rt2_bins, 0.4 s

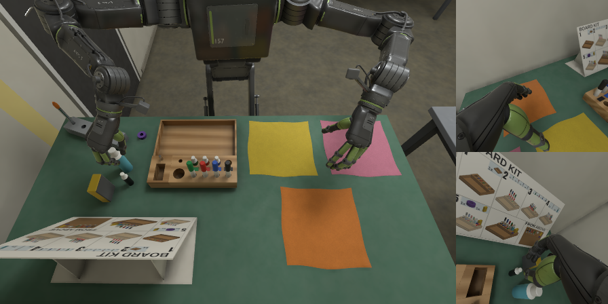R 513 -359 190, 2 -5 -100, 87 -49 4, 18, tips 15 30 124, 24 63 125, 7 64 125, -10 40 66, -22 39 60. L 522 256 203, -5 -46 -89, -99 11 0, 96, tips 15 12 123, 21 -106 124, 4 -106 125, -13 -107 122, -28 -104 102. Base. Camera 858 -33 760, -51 0 -86, 4 100 -2

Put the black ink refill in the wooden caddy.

0 131 105 104 129 128 137 207 128 128 128 128 128 128 128 128 128 128 128 128 128 128 128 128 128 128 128 128 128 0 128 128 128 128 128 128 128 128 128 128 128 128 128 128 128 128 128 128
